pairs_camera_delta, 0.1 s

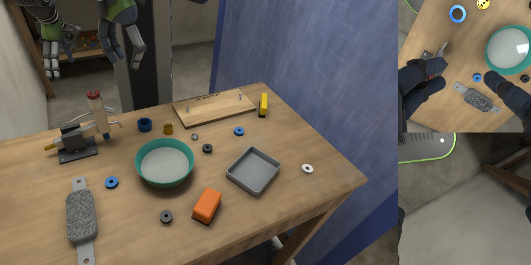R -451 -222 840, -6 83 56, 4 56 -82, 126, tips 0 -75 146, 12 74 147, -12 74 147. L -168 -168 577, -5 71 70, 81 44 -39, 40, tips 0 29 145, 12 -28 146, -12 -27 147. Camera 563, 6 -71 -70

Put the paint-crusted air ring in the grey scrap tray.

R: position x=+0 y=+0 z=+0 index index_x=+0 index_y=+0 index_z=+0 middle middle_x=+0 middle_y=+0 middle_z=+0 | L: position x=-61 y=+12 z=+5 rotation rx=-0.2 ry=+2.2 rz=+2.8 grip=+1 thumb thumb_x=+0 thumb_y=+0 thumb_z=+1 index index_x=+0 index_y=+0 index_z=+0 middle middle_x=+0 middle_y=+0 middle_z=+0
